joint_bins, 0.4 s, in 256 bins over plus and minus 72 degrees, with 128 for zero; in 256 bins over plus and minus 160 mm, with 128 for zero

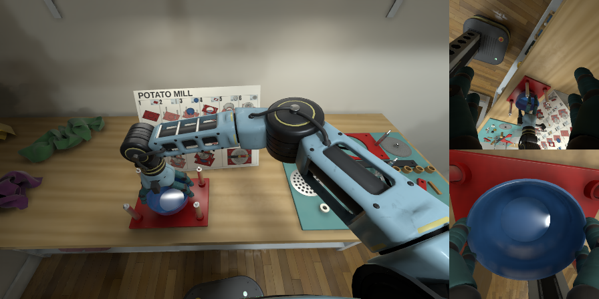R joints 89 -8 -101 74 -87 79 -8, 408 121 915, -1 -1 -100, -1 -100 1, 112, tips 19 -66 129, 19 72 127, -19 72 127, -19 -68 129. L joints 93 116 -59 113 -63 116 28, 248 473 1161, 8 -22 -97, 93 36 0, 112, tips 19 66 131, 19 -66 131, -19 -66 131, -19 66 131. Torso joints 715. Base. Camera 129 -10 1412, 64 -11 -76, -16 -99 0

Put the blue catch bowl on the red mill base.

127 128 127 128 127 127 128 246 128 129 128 128 128 128 128 128 128 128 128 128 128 128 128 128 128 128 128 255 128 128 128 128 128 128 128 128 128 128 128 128 128 128 128 128
